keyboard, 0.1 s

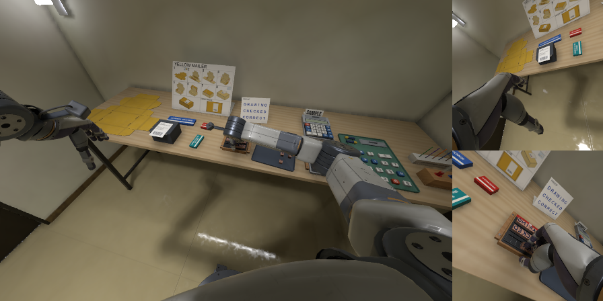R 43 522 533, 0 100 3, 26 -3 96, 13, tips 15 27 124, 15 65 125, 7 43 74, -10 40 66, -22 39 60. L -374 317 304, 0 100 0, 26 0 -96, 96, tips 15 12 123, 21 -106 124, 4 -106 125, -13 -107 122, -28 -104 102. Base. Camera 574, 0 72 69, 100 0 0

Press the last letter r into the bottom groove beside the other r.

R> r1 z2 thumb 0 -2 0 index 0 2 0
